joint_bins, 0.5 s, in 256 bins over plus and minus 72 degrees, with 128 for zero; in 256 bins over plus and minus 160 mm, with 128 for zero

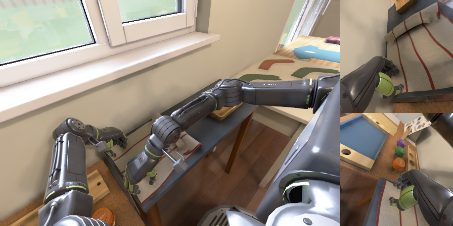R joints 74 -9 -87 81 63 -56 16, 377 252 24, 1 0 -100, 25 97 0, 34, tips 15 22 124, 21 71 125, 4 71 126, -12 72 121, -27 74 109. L joints 69 43 -66 66 104 -72 -60, 569 239 25, -1 0 -100, -26 97 1, 34, tips 15 -22 124, 21 -72 125, 4 -71 125, -13 -72 122, -27 -74 109. Torso joints 401. Base. Camera 133 339 532, 57 -51 -64, -69 -72 -4

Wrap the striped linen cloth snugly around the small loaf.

128 128 128 129 128 128 129 90 128 128 128 128 128 128 128 128 128 128 128 128 128 128 128 128 127 128 127 128 128 128 91 128 128 128 128 128 128 128 128 128 128 128 128 128 128 128 128 128 128 128
